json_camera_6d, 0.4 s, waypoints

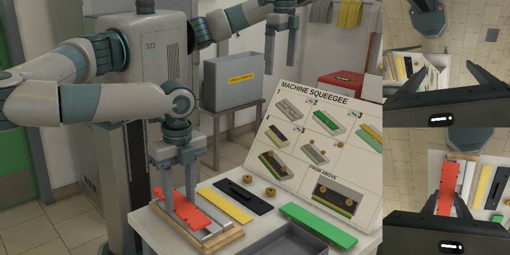R -27 178 861, 2 92 40, 83 -24 50, 47. L 284 -196 1162, 2 92 40, 66 -31 68, 128. Base. Camera 579, -2 -92 -39
{"right": {"position": [-0.027, 0.178, 0.861], "rotation": [-0.551, -0.318, 0.771, 0.834, -0.235, 0.499], "gripper": 0.047}, "left": {"position": [0.284, -0.196, 1.162], "rotation": [-0.747, -0.249, 0.616, 0.664, -0.308, 0.681], "gripper": 0.128}, "base": [0.000, 0.000, 0.000]}

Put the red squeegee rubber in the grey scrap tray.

{"right": {"position": [0.052, 0.188, 0.806], "rotation": [0.017, -0.400, 0.916, 1.000, -0.011, -0.024], "gripper": 0.037}, "left": {"position": [0.285, -0.195, 1.161], "rotation": [-0.747, -0.249, 0.616, 0.664, -0.307, 0.682], "gripper": 0.128}, "base": [0.000, 0.000, 0.000]}
